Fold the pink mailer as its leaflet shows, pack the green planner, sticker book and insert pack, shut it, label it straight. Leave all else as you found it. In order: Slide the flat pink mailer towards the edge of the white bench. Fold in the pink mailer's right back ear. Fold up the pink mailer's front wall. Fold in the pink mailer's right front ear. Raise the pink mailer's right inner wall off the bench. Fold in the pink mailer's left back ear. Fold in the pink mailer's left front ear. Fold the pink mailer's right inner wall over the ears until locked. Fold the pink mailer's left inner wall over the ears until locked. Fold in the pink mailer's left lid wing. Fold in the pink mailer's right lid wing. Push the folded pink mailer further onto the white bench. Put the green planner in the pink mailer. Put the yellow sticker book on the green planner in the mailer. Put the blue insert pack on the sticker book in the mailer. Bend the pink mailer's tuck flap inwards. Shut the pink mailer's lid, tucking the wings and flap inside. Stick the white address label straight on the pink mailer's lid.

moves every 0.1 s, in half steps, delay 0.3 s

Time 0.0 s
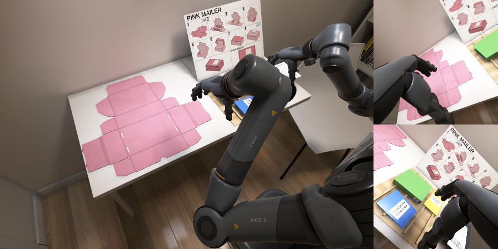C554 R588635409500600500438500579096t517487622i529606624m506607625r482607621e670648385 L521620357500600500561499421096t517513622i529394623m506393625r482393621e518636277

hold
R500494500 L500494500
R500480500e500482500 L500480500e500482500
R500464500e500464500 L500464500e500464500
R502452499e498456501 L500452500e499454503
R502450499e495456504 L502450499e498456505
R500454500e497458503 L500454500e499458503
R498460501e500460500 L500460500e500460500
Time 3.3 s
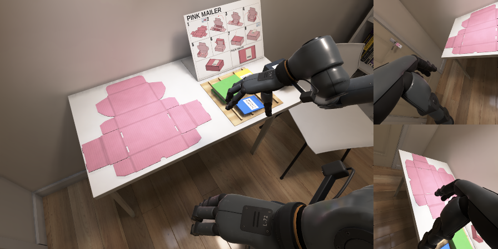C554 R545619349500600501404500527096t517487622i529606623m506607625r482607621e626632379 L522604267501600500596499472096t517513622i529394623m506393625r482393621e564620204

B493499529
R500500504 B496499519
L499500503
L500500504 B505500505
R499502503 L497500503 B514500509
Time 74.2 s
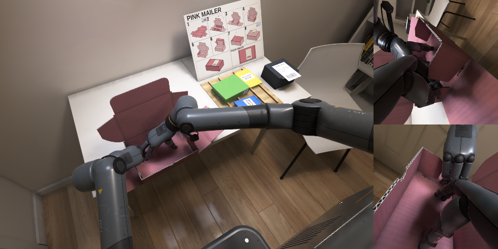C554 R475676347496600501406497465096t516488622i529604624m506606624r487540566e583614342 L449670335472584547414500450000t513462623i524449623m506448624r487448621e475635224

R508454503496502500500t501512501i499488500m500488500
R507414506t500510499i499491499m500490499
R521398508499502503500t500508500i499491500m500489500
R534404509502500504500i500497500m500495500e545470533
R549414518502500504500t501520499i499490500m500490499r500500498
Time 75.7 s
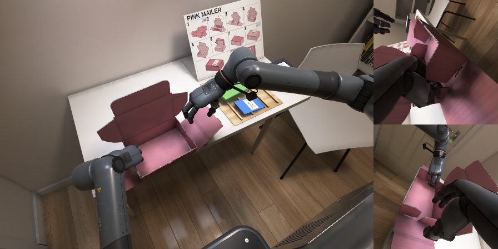C554 R514639362490599505407492465055t516510624i527583625m506583625r487540567e624602352 L448671335473584547414500449000t513462623i524449624m506448624r487448621e475636224

R507502506
hold
hold
hold
hold
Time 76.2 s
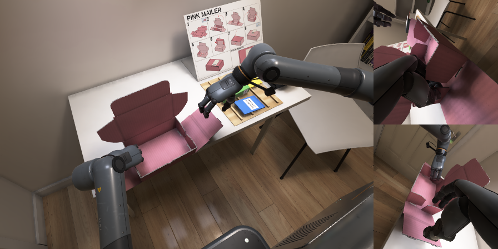C554 R524639366488599507407491464056t516510624i527583625m506583625r487540567e636599349 L448671335473584547414500449000t513462623i524449624m506448624r487448621e475635224

R496502502
R494504502
hold
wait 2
R515516513500498504500
R533532525500496509500
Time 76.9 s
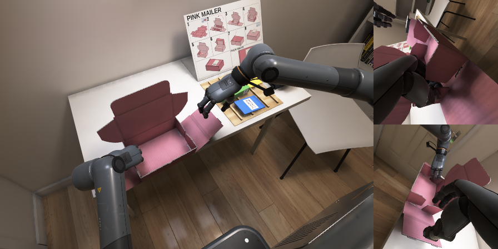C554 R524639366488599507407492464056t516510624i527583625m506583625r487540567e635599349 L448671335473584547414500449000t513462623i524449624m506448624r487448621e475635224

R553550536497496512500
R563562545496494515500
R563568545496494517500
R552568539497492519500
R523566523495490524500
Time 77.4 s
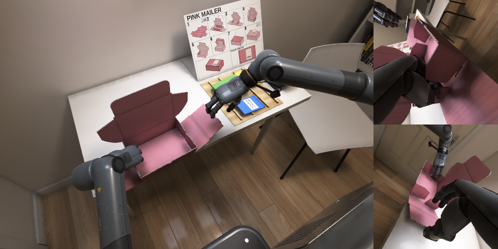C554 R532647372481598505409484462056t516510624i527583625m506583625r487540567e641600346 L448671335473584547414500449000t513462623i524449624m506448624r487448621e475635224

R492562506492490527500
R469554494492490527500
R456540484491490526500
R446508476493492518500i501507500 Li499517491m500508496
R439476470494494511500i501511501e475508509 Li498519491m500506497
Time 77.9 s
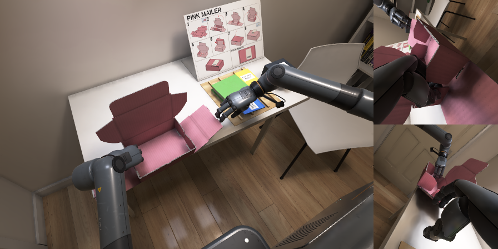C554 R539663378460591497418463456054t516510624i526579625m506583625r487540567e644611338 L448671335472584546414500449000t513462623i524448624m506449624r487450620e475635224

R433456466497496508500i501515501m500501500 L507516501
R429454463495496504500i502518501m500502500 Li498519491m500506497r500501500
R423464459493496503500i502521501 L512516502
R426474465490498502500i501509500m500503500 L506516504
R432486469487498501500i500497500
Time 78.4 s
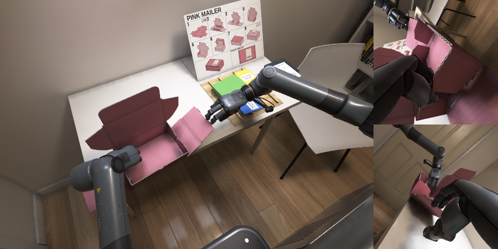C554 R526658372446584489428448454050t516510624i526573624m506581624r487540567e636617338 L447671335471584546415499448000t517463623i524444625m506452623r487452619e475635224

R437500471488496498500i499493500 L503514503
R437516471492494492500i499494500
R436526473498496486500m500506501 L506520504
R441532475512498482500i500499500e460486519 L505524502
R452534480522500480500m500504500
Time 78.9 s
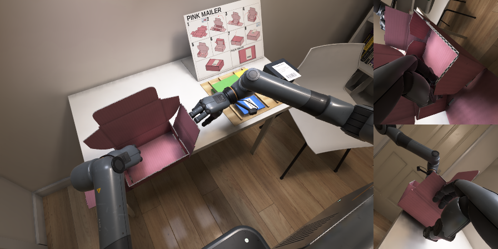C554 R508654362446581479430442458056t516510624i527585625m506580624r487540567e625620340 L447670335471584546415499448000t517463623i524444625m506453623r487453619e475636224

R467528484528504479500m500504500
R471524484532504479500m500509501
R472520486537504480500m500511501
R475518487535506480500m500514501
R474516485533508481500m500517501 L512526502
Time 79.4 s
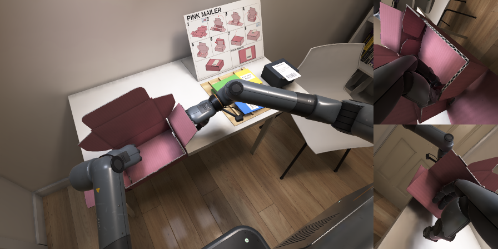C554 R500662359457590492423459452053t516510624i527583625m506577624r487540567e618617344 L447669335471584546415499448000t517465624i524445624m506454622r487453619e474635224

R474516485534508479500m500519501
R472520486533508477500m500519501
R469522485533508475500m500518500
R468520486528508475500m500516499
R474514491521508478500 Lt503469486m500506496r500501500
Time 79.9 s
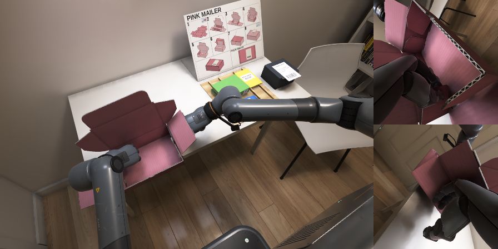C554 R499666359470593522416484449054t516510624i527583625m506579625r487540567e618614346 L446669335470584546415498447000t517467624i524446624m506456621r487453619e474635224

R493504499513506485500m500503499 Lt505473486i499513494m500504497r500499500
Rm500491500 L503498503
R507498501m500488500 Lm500504498r500499500
Rm500490500 Lm500505498
Rm500495500 L499502503
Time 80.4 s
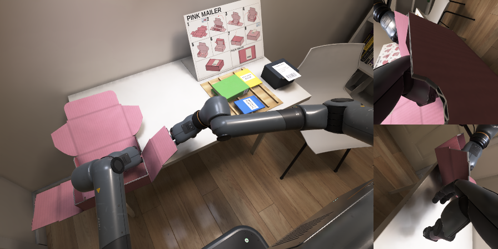C554 R494670357483591539412504452062t516510624i527583625m506596624r487540567e611617345 L448673335473585545414500449000t516458622i524450623m506453622r487453619e475636224

L500500500
Rm500499500 Lt504478490i499512495m500504498
Lt502486494i499507497m500501499r500499501
Lt501494498i500502500m500498501r500498501
Lt500502500i500498501m500496502r500497501
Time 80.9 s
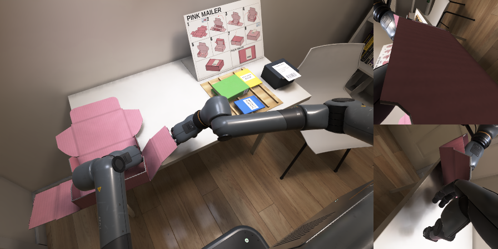C554 R495670357484591539412505452057t516510624i527583625m506584624r487540567e611617345 L448673335473585545414500449000t516458622i524450623m506453623r487452619e475636224

L500500496i500498501
R499502498 L502498495
hold
Lt501491497i500504498m500502499r500501500
Lt503479491i499511495m500506497r500502499
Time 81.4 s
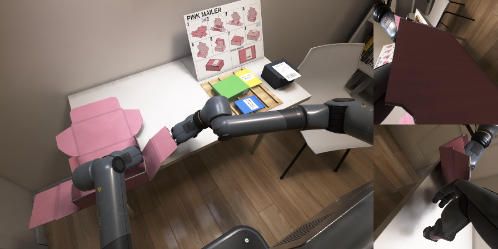C554 R495670357484591539412505452056t516510624i527583625m506583624r487540567e611617345 L448672335473585545414500449000t516461622i524448624m506449624r487449620e475636224

Lt504474487i499515493m500508496r500503499
Lt502483492i499510495m500505497r500501499
Lt501493497i500505498m500503499r500499500
R500498500 L504498498t501501500i500501500m500501500r500498501
R502498499 L505498496t500505501i500498501m500499500r500498501
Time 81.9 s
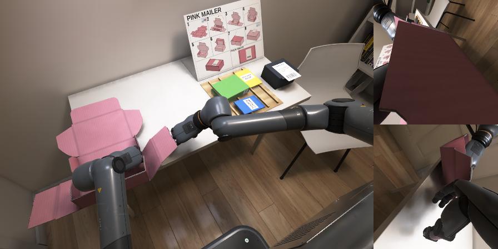C554 R495670357484591539412505452056t516510624i527583625m506583624r487540567e611617345 L449672335473585545414500449000t516456621i524449624m506450624r487452620e475636224

L505498496r500498501
Lr500499500
Lt500498500i500501500m500501500
Lt502486495i499509496m500505498r500502499
Rt500501500i500498500m500498500 Lt503475488i499515493m500508496r500503499
R503502501501502497500t500504500i500495500m500495500 Lt503476488i499515493m500508496
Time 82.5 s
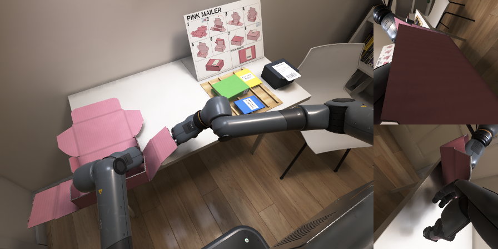C554 R495670357484591539412505452056t516510624i527583625m506583624r487540567e611617345 L449672334473585545414500449000t516460622i524447625m506449624r487449621e475636223

Lt502485493i499509496m500505497r500501500
R503502503t500504500i500495500m500495500 Lt502494497i500504498m500503498r500499501
R503502503t500504500i500495500m500495500 Lt501502500i500499500m500501500r500498501
R503502503t500504500i500495500m500495500 L500500500t500505501i500498501m500499501r500498501
R503502503t500504500i500495500m500495500
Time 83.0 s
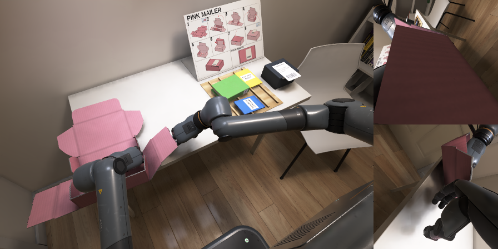C554 R496670357485590540412506453050t516513624i526579625m506580625r487540567e611617344 L449672334473585545414500449000t515455620i524449624m506450624r487452619e475636223

R505502502t500504500i500495500m500495500
R505502502t500505500i500495500m500495500 Lt500499500i500502499m500501499
R505502502t500505500i500495500m500495500 Lt502486495i499509496m500505497r500501499
R505500502t500505500i500495500m500495500 Lt504475489i499515493m500508496r500503498
R506500504t500505500i500495500m500495500 Lt504476489i499514493m500508496
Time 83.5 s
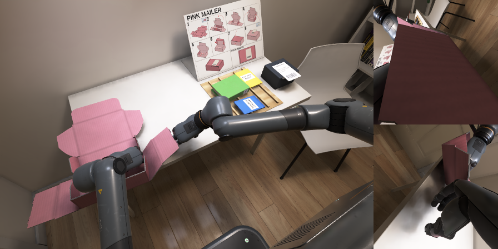C554 R497670358485591540412506453037t516518624i526572625m506572625r487540567e612617345 L449672334473585545414500449000t515460621i524447625m506448625r487449621e475636223

R506500504t500505500i500495500m500495500 Lt502486493i499509496m500505497r500501500
R506500504499498503500t500506500i500495500m500495500 Lt502494497i500505498m500503498r500498501
R505500502498498505500t500505500i500495500m500495500 Lt501502500i500500501m500501499
R505500502498498505500t500506500i500495500m500495500 Lt500506501i500498501m500500501r500498501
R503498503498496505500t500506500i500495500m500495500
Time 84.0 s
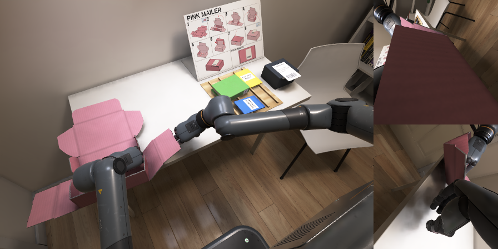C554 R498671359485591540412506453022t517525624i525564625m506564625r487540567e613617345 L449672334473585545414500449000t515455620i524449624m506449625r487452619e475636223

R503496503494496507500t500506500i499495500m500495500
R503496503493494509500t500506500i499495500m500495500 Lt500498500i500501499m500501499
R503498503494494511500t500506500i500495500m500495500 Lt502485495i499508496m500505497r500501499
R503496503494494511500t500506500m500496500 Lt504475489i499515493m500508495r500503499
R505496502494494511500t500504499i500497499m500498499 Lt504476489r500503499
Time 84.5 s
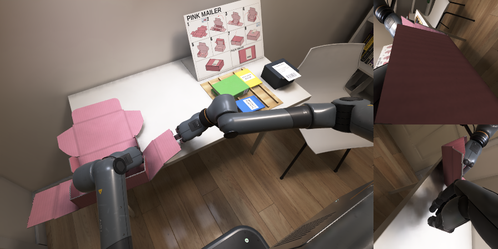C554 R499670359479591537413500450006t517534624i524557625m506557625r487540567e616616345 L449672334473585545414500449000t515461621i524447625m506449625r487450621e475636223

R505496502494494511500t501513495i499493497m500494497r500500498 Lt501508503i500498502m500499501r500498501
R503498501492492512500t503520492i499489496m500491495r500500497 Lt501507503m500499501
R503498503492492512500t503520492i499489496m500491496r500500497 Lt500506502i500498501m500499500
R503498503494494511500t502511496i499493497m500496498r500500497 Lt500502501
R503498501494494511500t501501499i500498499m500500501r500500497
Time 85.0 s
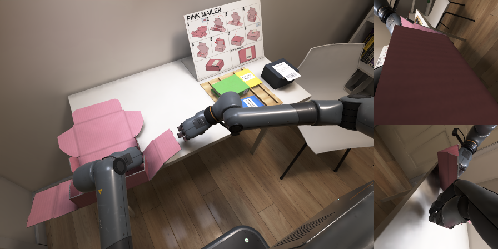C554 R500669360468590530417488446000t516541623i524552625m506551624r487540566e620614346 L449672334473585545414500449000t515456620i524449624m506449625r487452620e475636223

R503498501495496509500i500499499m500501500r500500497 Li500501500
Rt500502499r500500497 Lt501499501
Rr500501499 Lm500501500
Rm500499500 Lt501499500i500503499
Lt502487495i499509496m500505498
